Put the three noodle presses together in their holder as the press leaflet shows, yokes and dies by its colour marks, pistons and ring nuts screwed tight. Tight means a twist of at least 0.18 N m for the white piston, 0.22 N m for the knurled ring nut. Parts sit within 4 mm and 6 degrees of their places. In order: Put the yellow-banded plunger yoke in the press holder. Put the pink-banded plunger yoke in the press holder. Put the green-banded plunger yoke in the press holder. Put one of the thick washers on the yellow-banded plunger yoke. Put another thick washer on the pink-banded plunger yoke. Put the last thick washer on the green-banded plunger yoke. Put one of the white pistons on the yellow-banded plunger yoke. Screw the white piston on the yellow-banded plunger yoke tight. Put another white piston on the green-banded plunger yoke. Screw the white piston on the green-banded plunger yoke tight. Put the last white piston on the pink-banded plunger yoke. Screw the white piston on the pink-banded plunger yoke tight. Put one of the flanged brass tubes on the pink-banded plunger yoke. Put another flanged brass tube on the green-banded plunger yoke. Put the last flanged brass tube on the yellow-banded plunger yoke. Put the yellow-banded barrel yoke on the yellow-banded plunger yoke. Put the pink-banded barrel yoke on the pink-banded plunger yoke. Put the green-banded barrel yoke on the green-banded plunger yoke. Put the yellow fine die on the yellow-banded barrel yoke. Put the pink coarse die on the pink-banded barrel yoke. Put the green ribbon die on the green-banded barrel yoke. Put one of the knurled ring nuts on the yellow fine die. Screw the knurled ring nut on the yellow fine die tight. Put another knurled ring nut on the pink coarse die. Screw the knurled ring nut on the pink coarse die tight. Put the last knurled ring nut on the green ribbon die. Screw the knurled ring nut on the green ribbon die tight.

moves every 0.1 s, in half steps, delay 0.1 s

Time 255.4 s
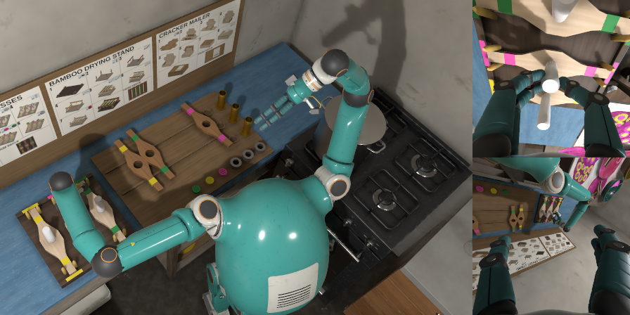C556 R563741443437574477468448420126t500425646i512574647m488574647e640753485 L414870414498600501573502432019t500519645i512483646m488483647e461814356

L500498500500482500500t500502500i500498500m500498500
L500498500500462500500t500503500i500497500m500497500e501504498
L500498500500428500500t500504500i500496500m500496500
L500500500500398500500i500496500m500495500e499496502
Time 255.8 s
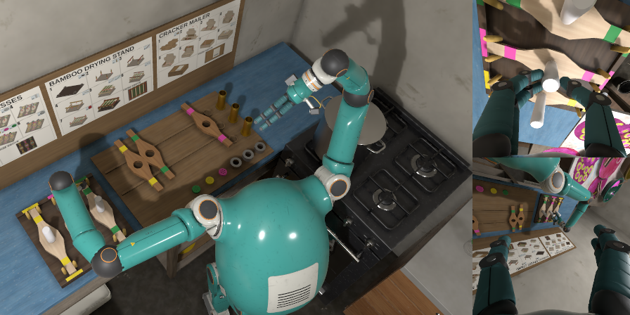C556 R563741443437575477468448420126t500425646i512574647m488574647e640753485 L414870414498600501586502449025t500522646i512480646m488481647e461814356

L500502500499384502500m500496499
L500500500499384502500i500498500e499496502
L503500499500382500500
L502500501500382500500e496498505
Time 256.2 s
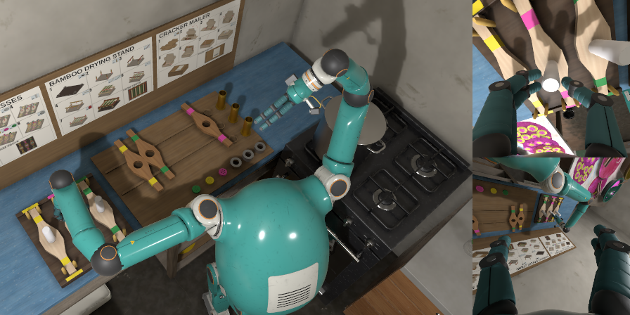C556 R563741443437574477468448420126t500425646i512574647m488574647e640753485 L414870414498600499594502534032t500525646i512477646m488476646e460812356

L500500500500384500500
L500500500500384500500e499494504
L500500500498382499500e499498504
L499500502497382501500
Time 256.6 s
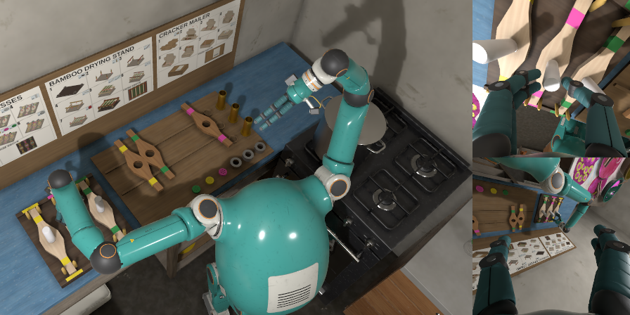C556 R563741443437574477468448421126t500425646i512574647m488574647e640753486 L414870414500600498533502594032t500525646i512476647m488476646e460811357

L501500503499382502500e499496502
L502500501500382500500
L500500500500382500500e500498500
L498500499499382502500
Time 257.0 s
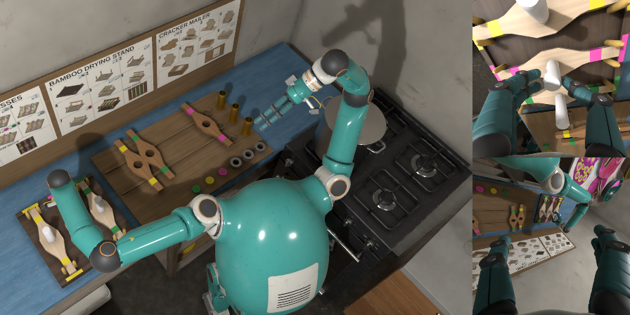C556 R563741443437575477468448420126t500425646i512574647m488574647e640753485 L414870414502600498447503585032t500525646i512476647m488476646e460810358

L500500500499382502500e503496497
L500500500500380500500
L499500502500382500500e503496497
L498500499500382500500
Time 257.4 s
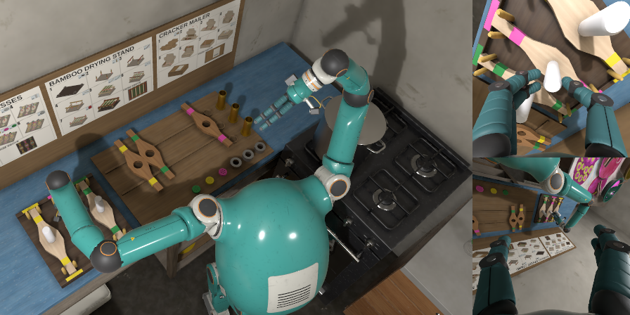C556 R563741443437574477468448421126t500425646i512574647m488574647e640753485 L414870415502600501401502511032t500525646i512476647m488476646e460809358

L498502499500382500500e503498497
L500502500498382499500
L499500502500384500500e503496497
L500498500499384502500
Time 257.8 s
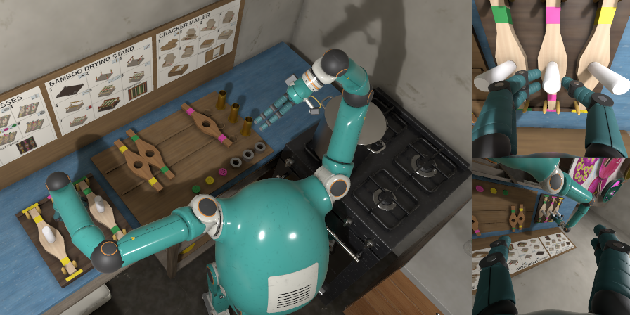C556 R563741443437575477468448420126t500425646i512574647m488574647e640754485 L414870415501600502429502429032t500525646i512476647m488476646e461808357

L501500498500390500500e503494497
L500502500500404500500
L500500500500442500500
L500500500
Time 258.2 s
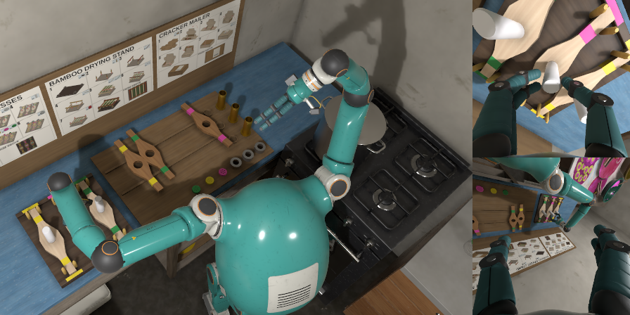C556 R563741443437575477468448420126t500425646i512574647m488574647e640753485 L414870415499600502497502400032t500525646i512476647m488476646e462806357

hold
hold
Lt500495500i500504500m500504500
Lt500494500i500505500
L500500500500502500500t500494500i500505500m500504500
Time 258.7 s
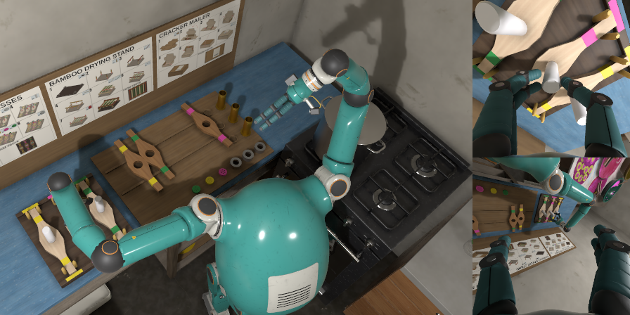C556 R563741443437575477468448421126t500425646i512574647m488574647e640753486 L414870415499600502500502400028t500523646i512478647m488478646e462806357

Lt500500499i500505500m500504500
Li500505500m500504500
L500500500500504500500i500505500m500504500
L500500500500518500500i500501500m500505500e498508499
